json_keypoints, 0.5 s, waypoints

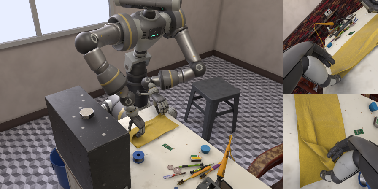R 461 -326 34, -22 -28 -93, 66 66 -35, 31, tips 12 18 104, 18 61 105, 4 61 105, -10 61 102, -23 63 92. L 412 -109 25, 49 -7 -87, -86 12 -50, 25, tips 13 -20 105, 17 -58 105, 4 -59 105, -11 -59 102, -23 -61 92. Camera 1282 -895 889, -68 51 -54, 60 80 0
{"right": {"points": [487.6, -292.5, 145.9, 443.9, -342.3, 42.7, 477.6, -308.8, 24.7], "thumb": [12.5, 17.5, 104.3], "index": [18.0, 60.8, 105.2], "middle": [3.8, 61.0, 105.5], "ring": [-10.5, 61.2, 102.3], "little": [-23.0, 62.8, 91.5]}, "left": {"points": [353.2, -101.2, 129.2, 392.8, -106.6, 13.8, 431.7, -111.8, 36.3], "thumb": [12.5, -20.4, 104.7], "index": [17.2, -57.9, 104.8], "middle": [3.7, -58.6, 105.2], "ring": [-10.7, -58.8, 102.2], "little": [-23.2, -60.6, 92.0]}}

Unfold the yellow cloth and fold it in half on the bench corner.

{"right": {"points": [490.3, -289.3, 147.8, 446.4, -339.1, 44.7, 480.3, -305.5, 26.6], "thumb": [12.6, 17.2, 104.0], "index": [17.8, 61.4, 104.6], "middle": [3.8, 61.2, 105.5], "ring": [-10.9, 60.9, 102.1], "little": [-23.5, 62.4, 91.9]}, "left": {"points": [351.3, -101.8, 130.1, 390.7, -107.1, 14.6, 429.8, -112.4, 37.1], "thumb": [12.5, -19.7, 104.5], "index": [17.2, -58.1, 104.8], "middle": [3.7, -59.5, 105.2], "ring": [-10.7, -58.6, 102.2], "little": [-22.6, -60.1, 92.2]}}
